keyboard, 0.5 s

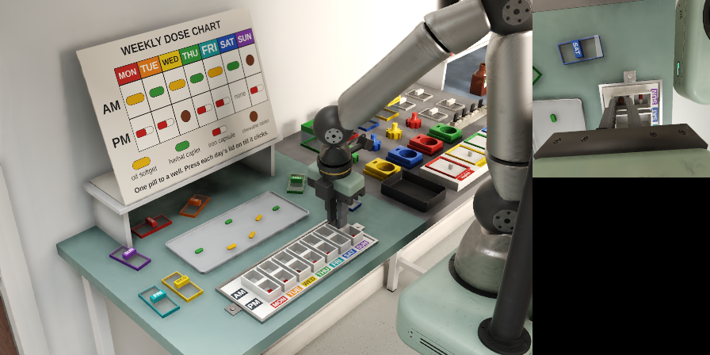R 141 726 1062, 9 99 9, 70 0 -71, 17. Base. Camera 1616, 0 51 86, 100 1 0

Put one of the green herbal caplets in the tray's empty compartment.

> a40 r36 w27 k2 q2 j2 z3
